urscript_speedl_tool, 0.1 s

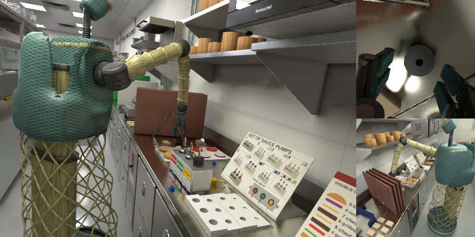R 59 479 1808, 0 100 1, 87 1 -50, 74. Base. Camera 544, 2 19 98, 99 -11 0

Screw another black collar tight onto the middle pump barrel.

speedl(in_tool([0.016, 0.013, 0.069, 0.00, -0.04, -0.38]), a=5)
rq_move(88)
set_base([0.000, 0.000, 0.00])
